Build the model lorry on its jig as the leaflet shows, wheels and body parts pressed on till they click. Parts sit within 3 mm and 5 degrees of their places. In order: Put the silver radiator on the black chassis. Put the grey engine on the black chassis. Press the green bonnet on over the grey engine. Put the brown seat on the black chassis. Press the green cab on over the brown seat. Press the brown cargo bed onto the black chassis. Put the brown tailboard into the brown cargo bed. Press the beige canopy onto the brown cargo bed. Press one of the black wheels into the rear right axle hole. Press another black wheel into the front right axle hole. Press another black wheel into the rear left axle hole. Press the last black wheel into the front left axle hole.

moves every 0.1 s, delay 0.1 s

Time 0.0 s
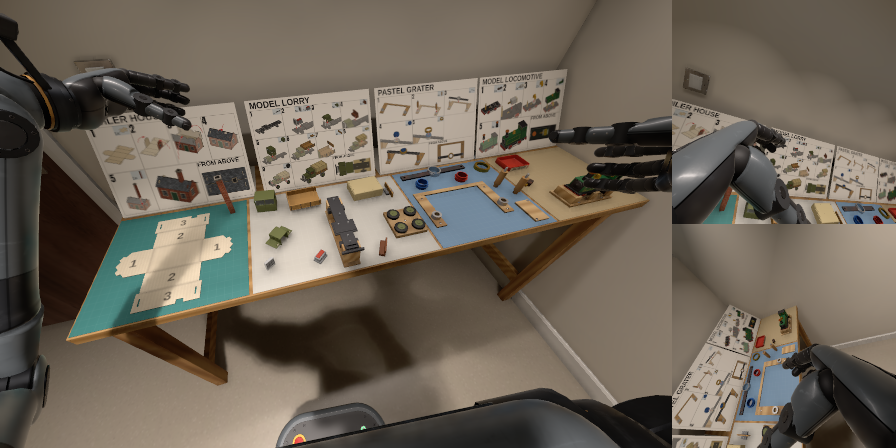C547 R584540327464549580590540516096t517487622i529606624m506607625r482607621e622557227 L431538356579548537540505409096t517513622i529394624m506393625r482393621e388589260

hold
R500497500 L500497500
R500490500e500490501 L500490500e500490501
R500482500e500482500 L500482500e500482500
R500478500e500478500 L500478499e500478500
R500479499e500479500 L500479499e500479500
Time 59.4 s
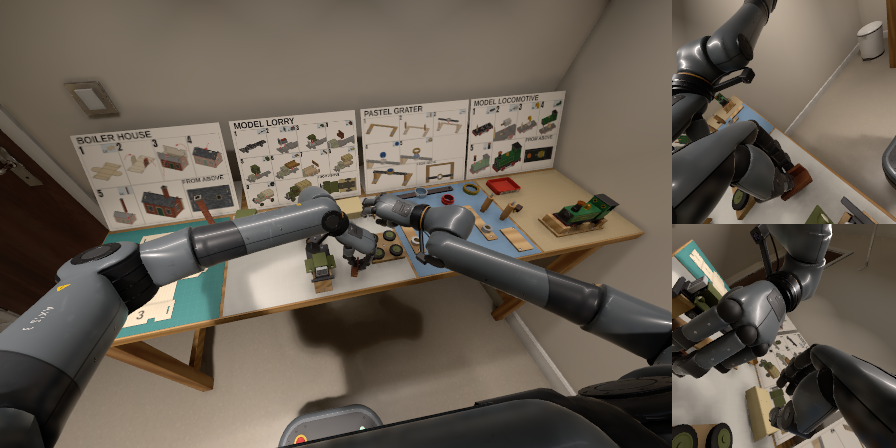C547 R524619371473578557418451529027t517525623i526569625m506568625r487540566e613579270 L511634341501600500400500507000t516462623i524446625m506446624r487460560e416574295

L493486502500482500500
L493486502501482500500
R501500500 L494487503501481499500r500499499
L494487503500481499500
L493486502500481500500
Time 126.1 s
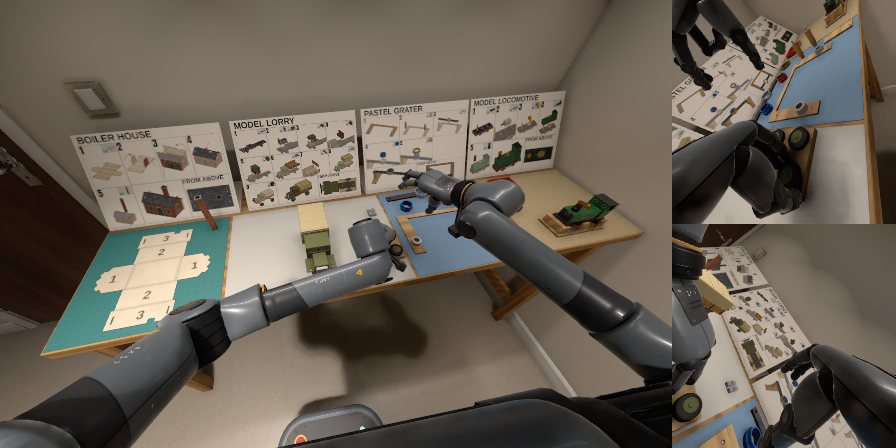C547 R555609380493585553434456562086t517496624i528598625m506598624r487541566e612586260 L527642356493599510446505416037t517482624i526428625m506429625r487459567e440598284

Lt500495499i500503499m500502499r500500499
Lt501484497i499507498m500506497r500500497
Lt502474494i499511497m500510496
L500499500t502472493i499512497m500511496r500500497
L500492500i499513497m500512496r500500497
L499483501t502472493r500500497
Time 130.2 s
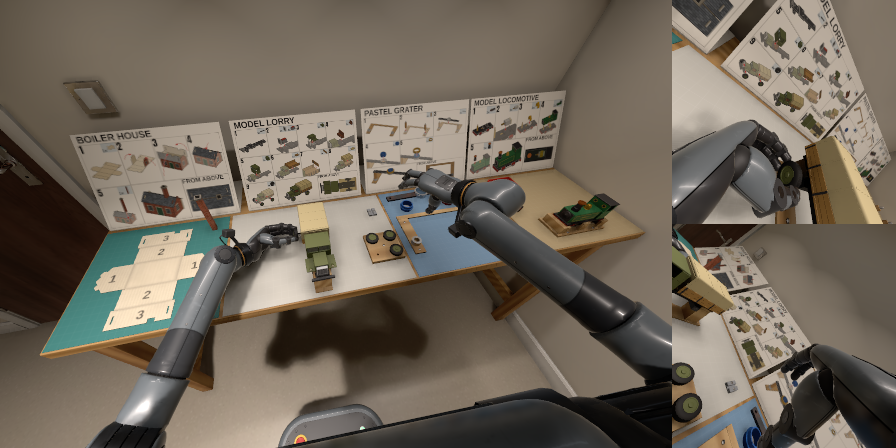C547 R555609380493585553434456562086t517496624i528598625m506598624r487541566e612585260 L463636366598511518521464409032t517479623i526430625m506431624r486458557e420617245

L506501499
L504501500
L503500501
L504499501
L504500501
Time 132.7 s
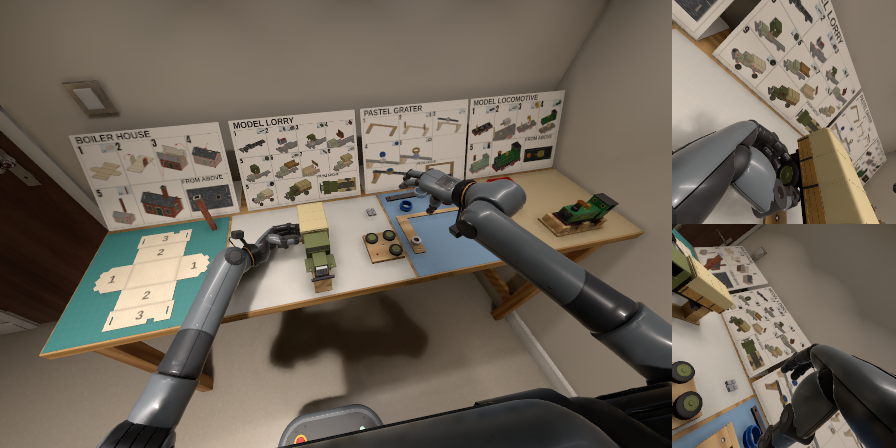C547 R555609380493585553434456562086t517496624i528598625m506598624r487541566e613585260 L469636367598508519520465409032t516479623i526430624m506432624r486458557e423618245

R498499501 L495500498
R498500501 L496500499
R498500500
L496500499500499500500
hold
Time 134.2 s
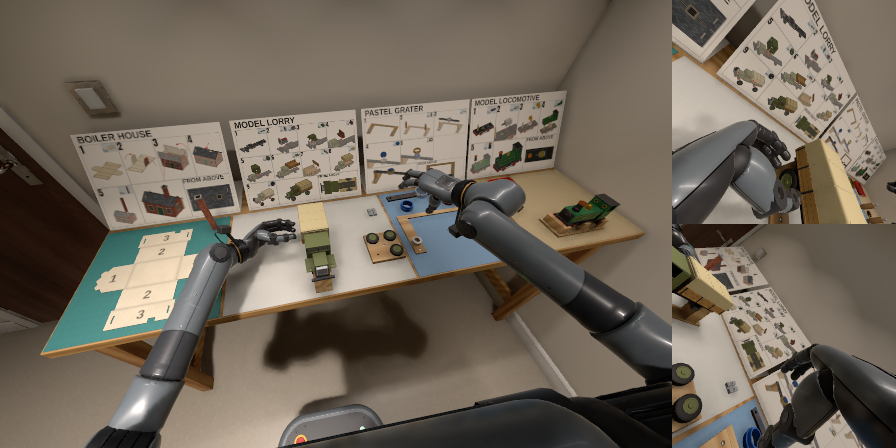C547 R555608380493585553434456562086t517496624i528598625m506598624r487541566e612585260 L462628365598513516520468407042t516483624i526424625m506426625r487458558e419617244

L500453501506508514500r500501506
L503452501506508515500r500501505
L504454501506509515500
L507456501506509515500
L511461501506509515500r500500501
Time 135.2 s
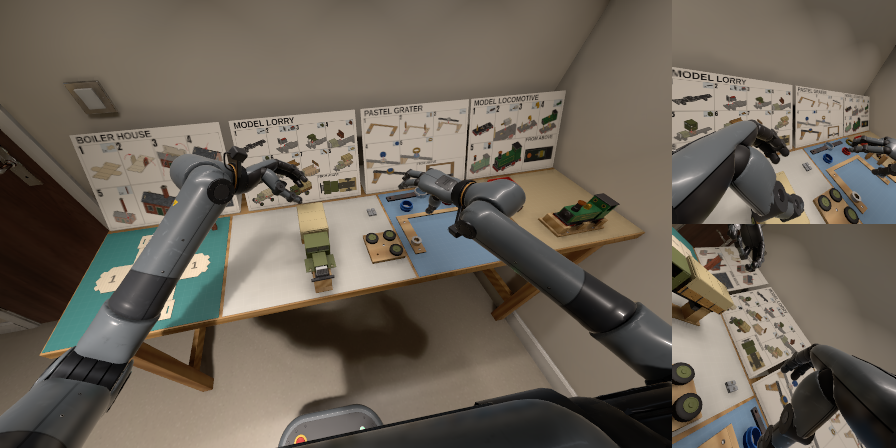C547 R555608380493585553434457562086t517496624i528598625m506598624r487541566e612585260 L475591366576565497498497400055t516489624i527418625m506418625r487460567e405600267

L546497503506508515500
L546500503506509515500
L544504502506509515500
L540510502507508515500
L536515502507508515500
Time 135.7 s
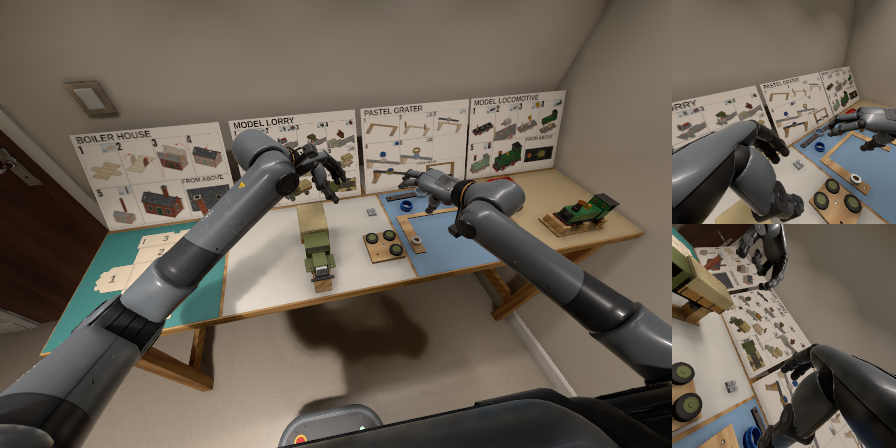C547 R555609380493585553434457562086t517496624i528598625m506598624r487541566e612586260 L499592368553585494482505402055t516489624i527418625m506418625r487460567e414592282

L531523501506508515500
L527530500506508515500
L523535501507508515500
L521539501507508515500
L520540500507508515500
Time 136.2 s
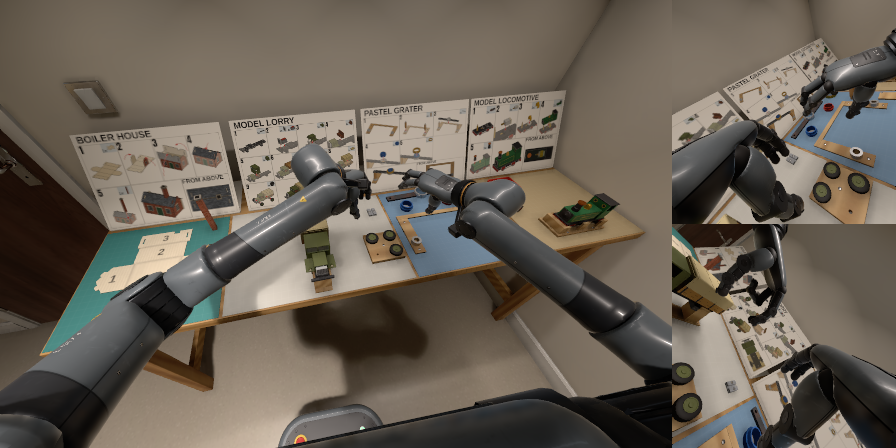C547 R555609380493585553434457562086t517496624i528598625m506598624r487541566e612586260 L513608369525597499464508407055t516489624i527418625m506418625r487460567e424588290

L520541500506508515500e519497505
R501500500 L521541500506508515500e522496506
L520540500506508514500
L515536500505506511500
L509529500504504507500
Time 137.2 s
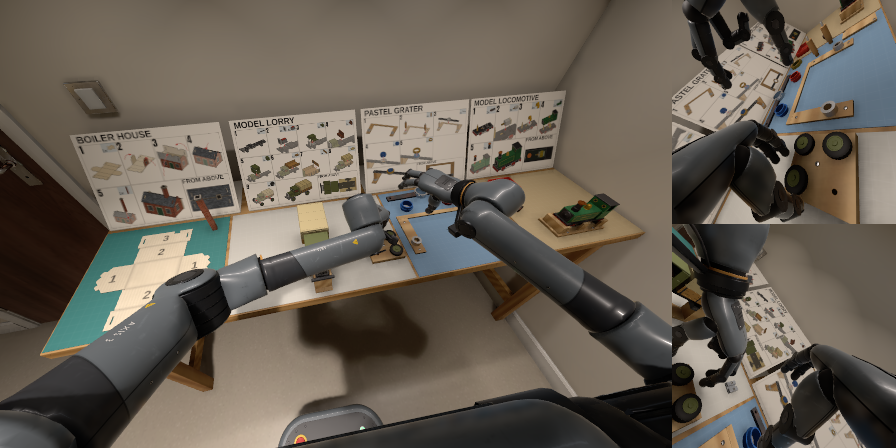C547 R555608380493585553434457562086t517496624i528598625m506598624r487541566e612586260 L525636370494599510446505416055t516489624i527418625m506418625r487460567e441588292

L500501500
L500510501
R500500499 L500518502
L500514501
L500505500500500501500
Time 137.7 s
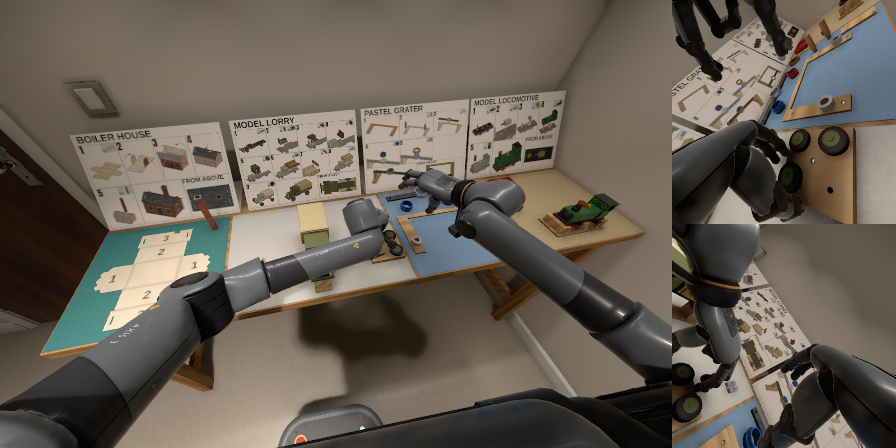C547 R555609380493585553434456562086t517496624i528598625m506598624r487541566e612585260 L525641370494599510446505416055t516489624i527418625m506418625r487460567e442589291

hold
Lt501499500
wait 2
Lt500495500i500505500m500505500
hold
Lt500495500m500505500
Lt500496500i500505500m500505500
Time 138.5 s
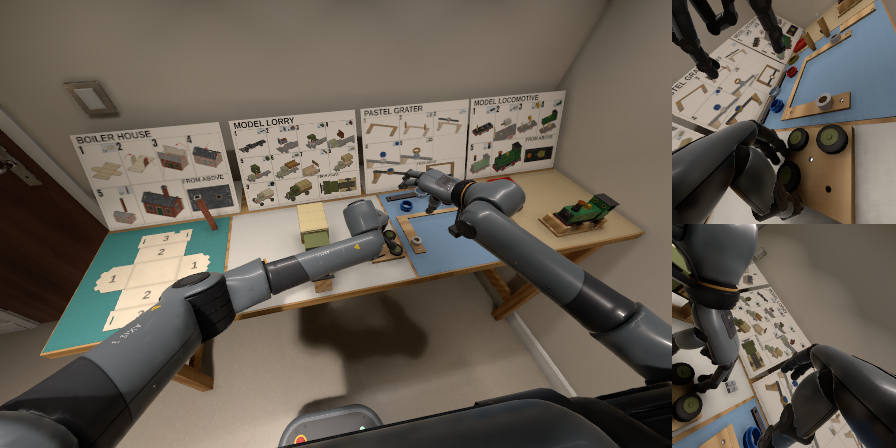C547 R555609380493585553434456562086t517496624i528598625m506598624r487541566e612585260 L525642370493599510446505416049t516486624i527421625m506421625r487460567e442589291

L499501500t500496500i500505500m500505500
Lt501501500m500505500
Li500505500m500505500
Li500505500m500505500
Li500505500m500506500
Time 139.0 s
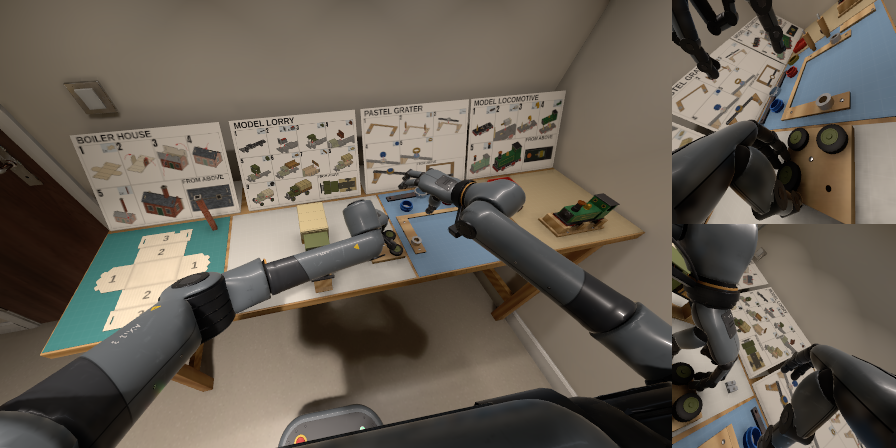C547 R555609380493585553434456562086t517496624i528598625m506598624r487541566e612585260 L525642370493599510446505416042t516485624i526426625m506428625r487460567e442589291

Li499505500m500501500
Li499506500
Li499506500
Li500504499
Lt500489499i500506498m500506498r500500499
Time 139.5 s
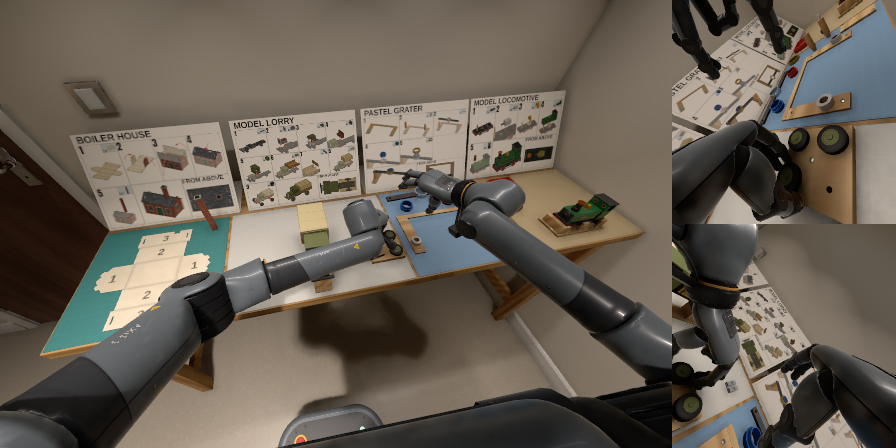C547 R555609380493585553434456562086t517496624i528598625m506598624r487541566e612585260 L525641370493599511446505416040t517486624i526430625m506430625r487460567e442589291

L499502499499500500500t501478496i499510497m500511496r500500497
Lt502471494i499514496m500514495
L499497499t505474494i499514496r500500497
L500489499t506474494i499516496m500514495r500500497
L498478498499499498500t507475494r500500497
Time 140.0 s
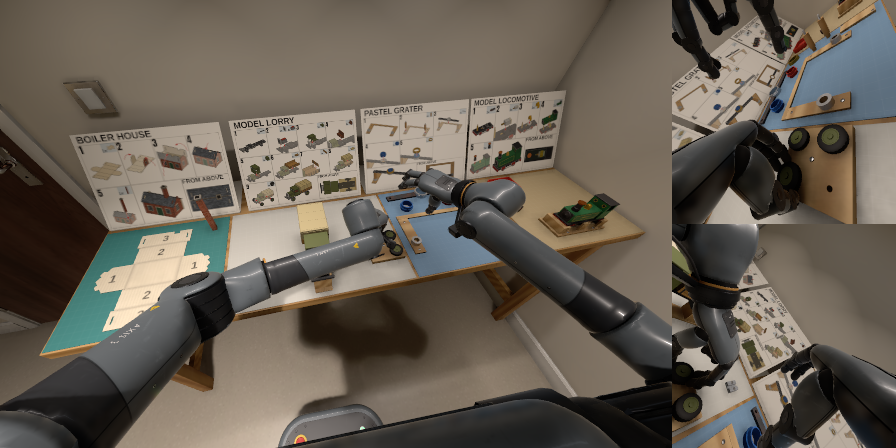C547 R555609380493585553434456562086t517496624i528598625m506598624r487541566e612585260 L524641370493599510446505416033t514481623i525431624m506432624r487460564e442589291

L492470495498497495500r500500497
L486468493496494491500r500500497e476499499
L482468491495492487500
R499500501 L479467490494492485500t502474493m500510496r500499498
L478468489493492485500
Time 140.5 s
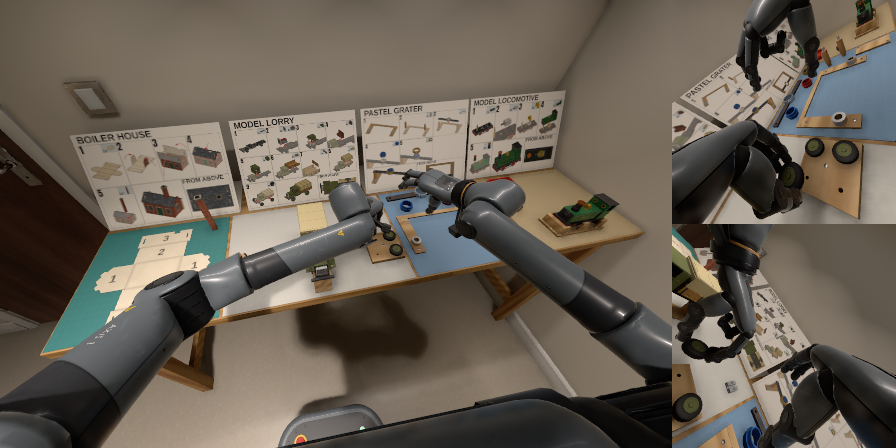C547 R555609380493585553434456562086t517496624i528598625m506598624r487541566e612585260 L520626367506600505453507412032t518482624i525432625m506435624r487460559e432589291

R501500499 L478469488493491485500
R501500499 L478471487493491484500r500499499
L476475487493491484500
L474480486493491485500
L471486484494492485500
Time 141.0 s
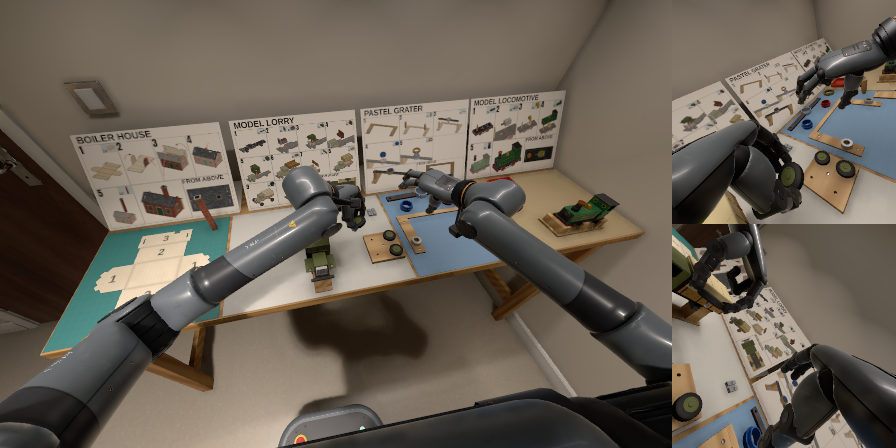C547 R555609380493585553434456562086t517496624i528598625m506598624r487541566e612585260 L508610360535593497471508405032t517482623i525432625m506435624r487458557e418595282

L468491482494492484500
R499499500 L466495481493491484500e475514464
L465499480493491485500
L465502479493492485500
L465502479493492484500
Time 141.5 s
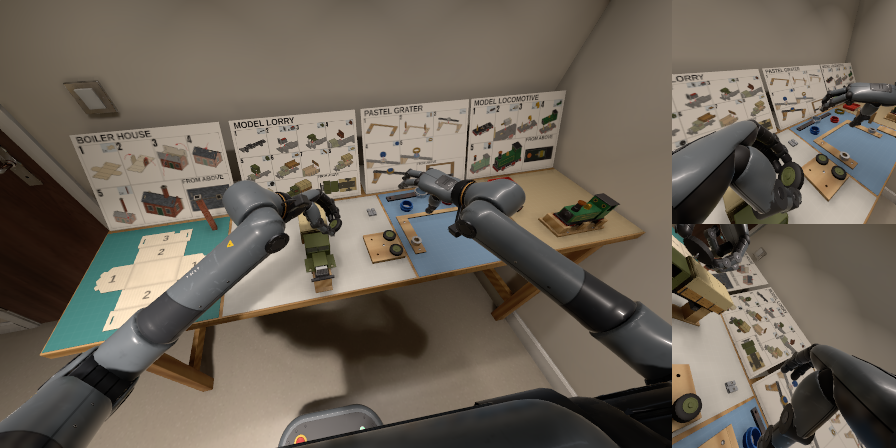C547 R555608380493585553434456562086t517496624i528598625m506598624r487541566e612585260 L491605350562579495490502401032t517482623i525432625m506435624r487458557e405603263

L465502479494491485500
R501500499 L466504479494492485500
L470508481493492484500
R500500500 L474512484493491484500
L479519488494491485500
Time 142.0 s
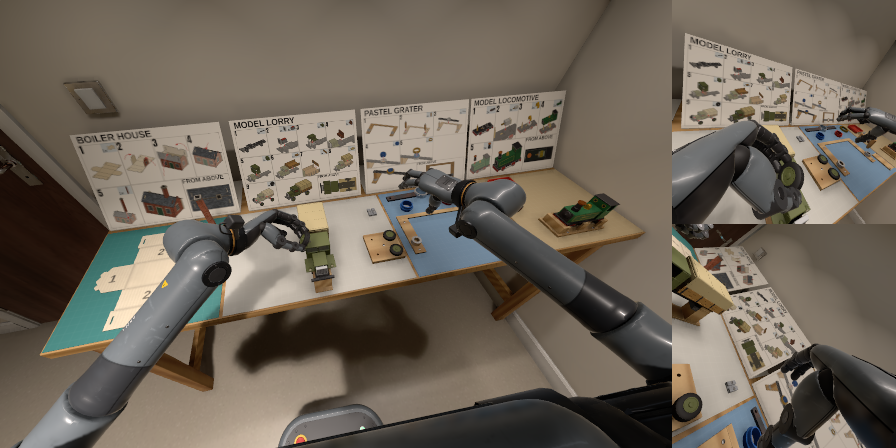C547 R555608380493585553434456562086t517496624i528598625m506598624r487541566e613585260 L474606338583556499505491401032t517481623i525432625m506435624r487458557e399608237

L485526491494492485500
L489532493494492485500
L493537496494491485500
L496541497493491485500
L497542497493491485500
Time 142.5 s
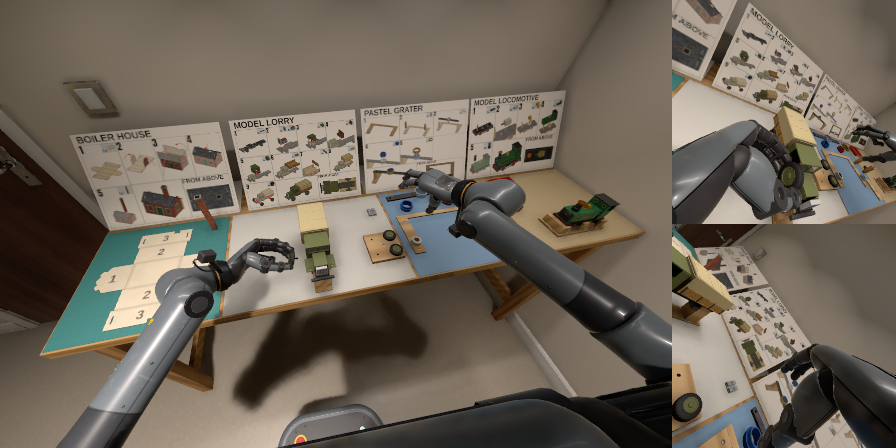C547 R555608380493585553434456562086t517496624i528598625m506598624r487541566e612585260 L466620334595530509517476404032t517481623i525432625m506435624r487458557e404611218

L503535499495493487500
R499500500 L513523501497495492500
L515512502498497496500
L508504501
hold
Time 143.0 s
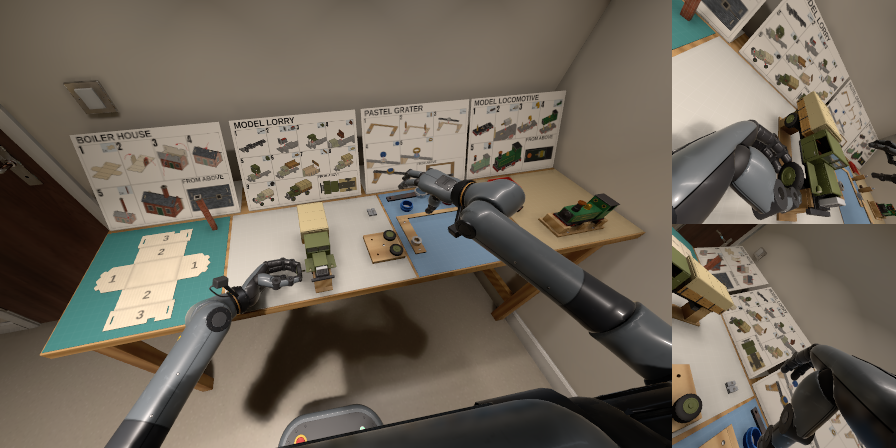C547 R555609380493585553434457562086t517496624i528598625m506598624r487541566e612586260 L470635334598511518521465409032t517481623i525432625m506435624r487458557e412615214

L500500500
L500500500
L501500500500501499500
L503501501501501498500t501474493m500509497r500499499
L504503501501501497500
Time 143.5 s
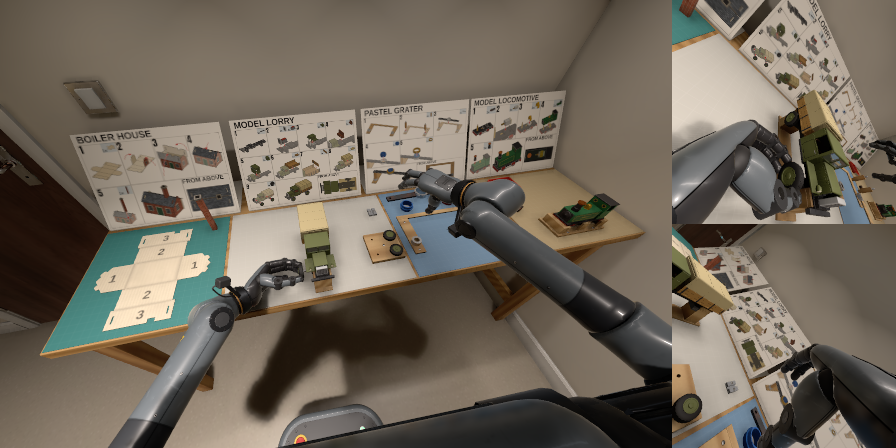C547 R555608380493585553434456562086t517496624i528598625m506598624r487541566e612586260 L470635334598511518521464409032t517481623i525432625m506435624r487458557e413615214

L504502501501501496500
L503502500501501497500
L501501500
hold
hold
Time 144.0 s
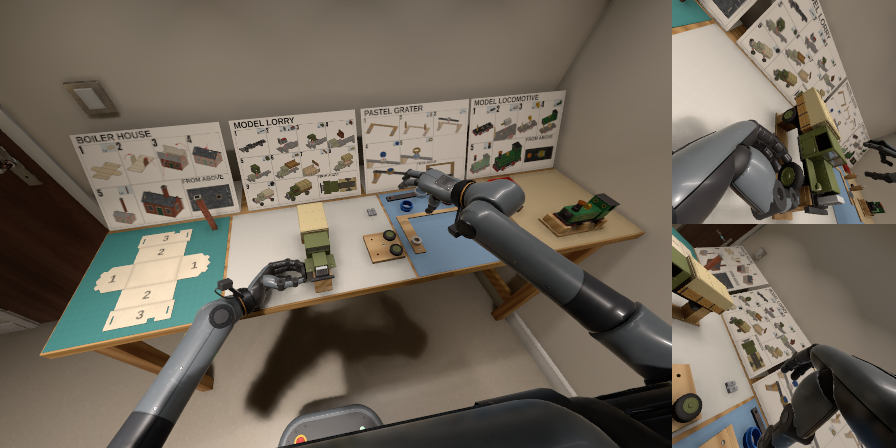C547 R555609380493585553434456562086t517496624i528598625m506598624r487541566e612586260 L472636334598505517518465408032t515481623i525432625m506434625r486457556e412615216

hold
Lt504474493m500511496
hold
L501501499
hold
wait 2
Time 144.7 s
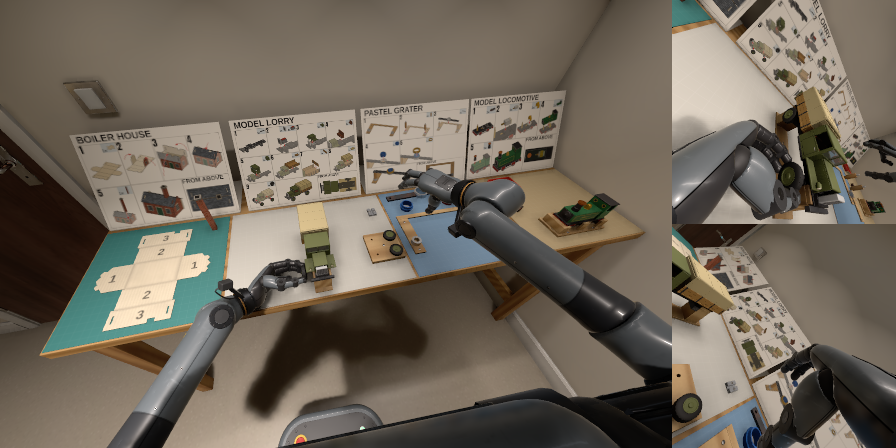C547 R555609380493585553434456562086t517496624i528598625m506598624r487541566e612586260 L472637334598506517518465408032t516481623i525432625m506434625r486457556e412615215

L500498500499500501500
hold
L500499500500500501500
hold
L502499501
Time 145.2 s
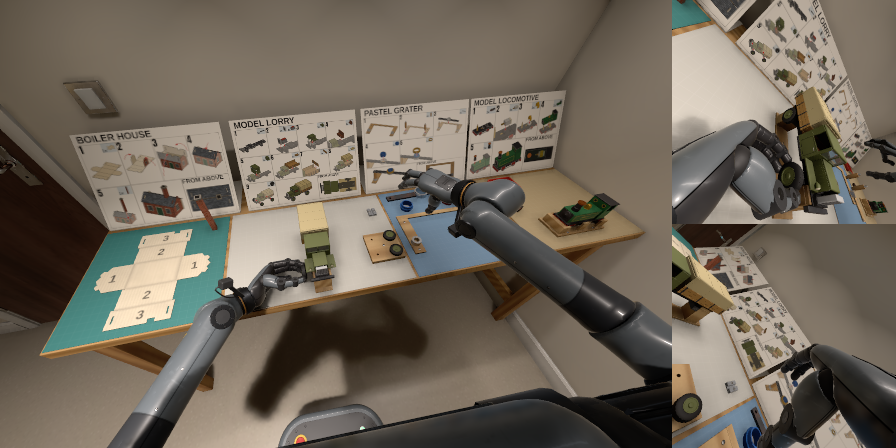C547 R555609380493585553434456562086t517496624i528598625m506598624r487541566e612586260 L472636334598507517518465408032t516481623i525432625m506434625r486457556e412615215

L504500501
L504500501
L504500501
L504500501
R501500500 L505500501
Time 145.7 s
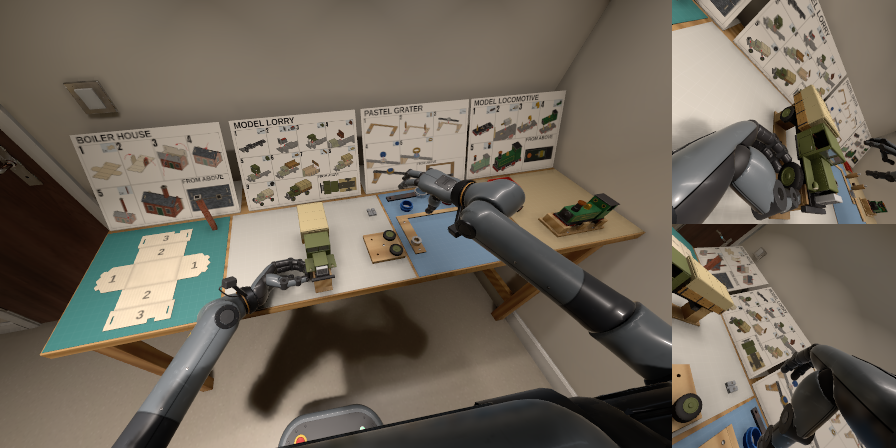C547 R555608380493585553434456562086t517496624i528598625m506598624r487541566e612586260 L474636335598507517518465408032t516481623i525432625m506434625r486457556e413615216

hold
Lt504474493m500510496
hold
hold
L504500501t504472493i499517495m500511496
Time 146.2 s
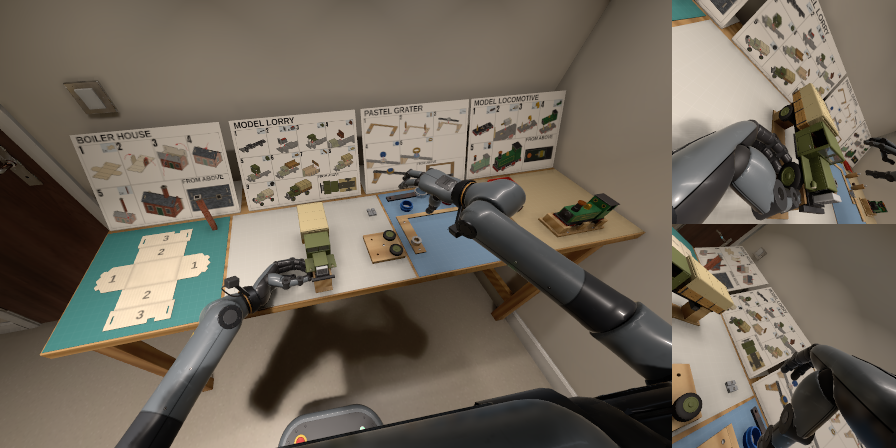C547 R555609380493585553434456562086t517496624i528598625m506598624r487541566e612585260 L475636335598507517518465408032t517481623i525432625m506434625r486457556e414616216

L508499502
L510499502
L512499502
L513499502500501500500
L514499502t503471493i499515496m500512495
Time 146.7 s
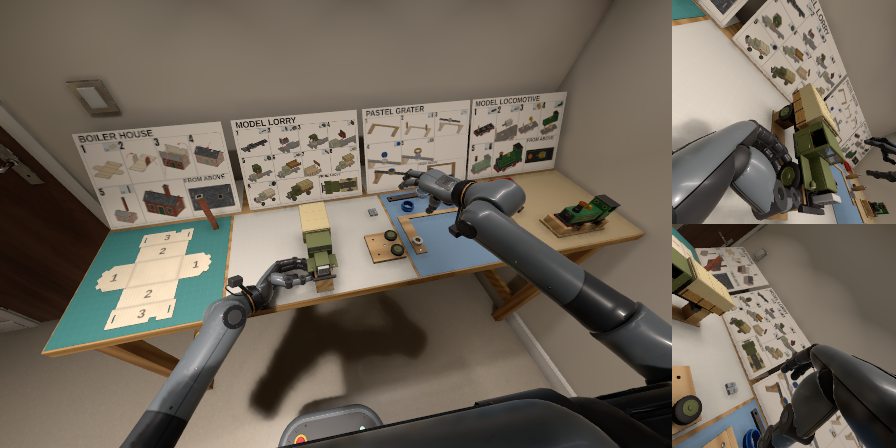C547 R555608380494585553434457562086t517496624i528598625m506598624r487541566e613585260 L477636336598507517518465408032t517482623i525433625m506435624r486457556e417616217

R504501501 L514499503
L513499502
L508499501
L504499500
L501499499
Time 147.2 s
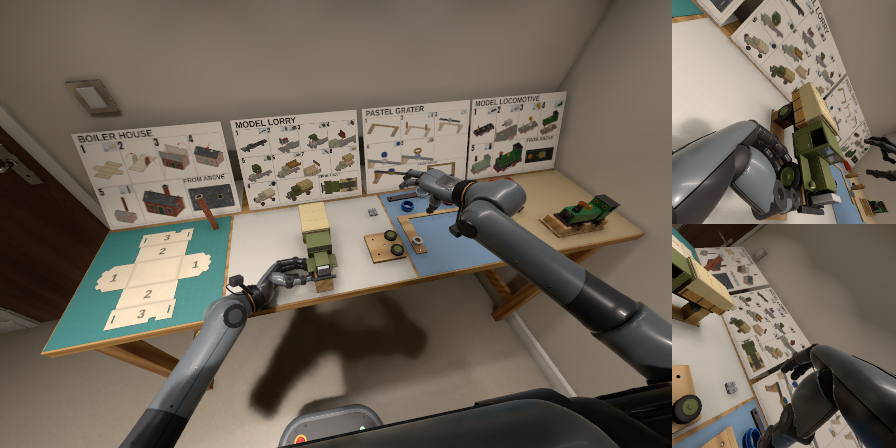C547 R556608380494585553434457562086t517496624i528598625m506598624r487541566e613585260 L477636336598507516518465408031t516482624i525433625m506436623r486457556e416616217

R501501500 L498499499
L496499498
R498499500 L495499498
R497499500 L495500499
R497500500
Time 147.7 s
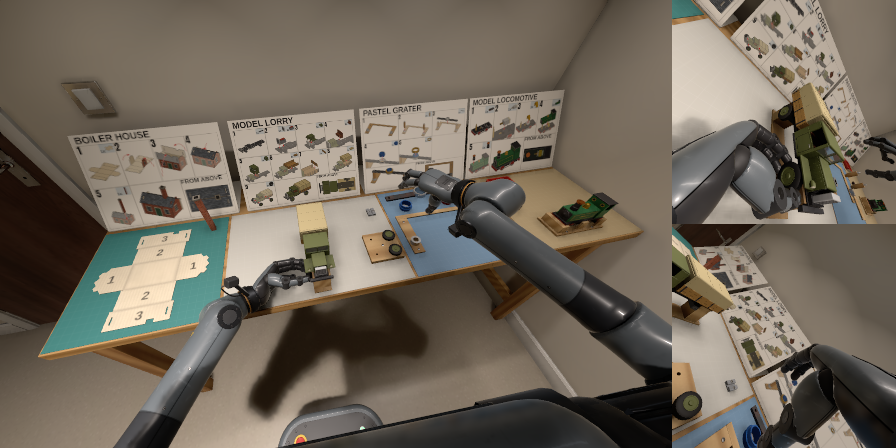C547 R555608380493585553434456562086t517496624i528598625m506598624r487541566e612585260 L475636335598507516518465408032t516482624i525432625m506435624r486457556e413616216

hold
L495500499
R499499500
R498500499t500502500i500499500m500497500 L496500499t502478495i499512496m500510496
R494506498496498498500t500507500i499493500m500491500 L497500500t500493499i500504499m500503499
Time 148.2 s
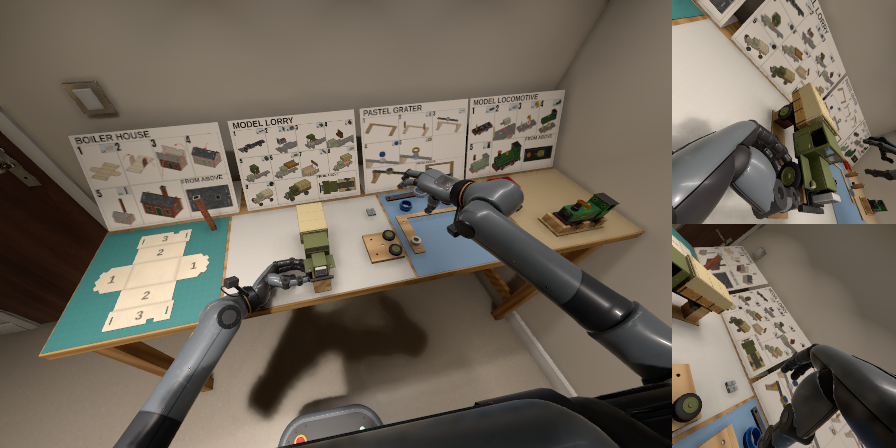C547 R554609380493585553434456562085t517496624i528598625m506598624r487541566e611586260 L475636335598507516518465408032t516482624i525432625m506435624r486457556e413616216

R490514496492495496500t500511500i499489500m500488500 L498500500t500501500i500499500m500499500
R487521494489494495500t500510499i499490499m500488500 L499500500t500501500i500499500m500499500
R486525494487493495500t500509499i499491499m500495500 L498499500t500501500i500498500m500498500
R486527494486492494500t500503500i500496500m500496500e496493521 L490496498t500502500i500498500m500498500
R484527494486492494500t500503500i500498500 L482492497501501501500t501504500i501493500m500493500r500501502
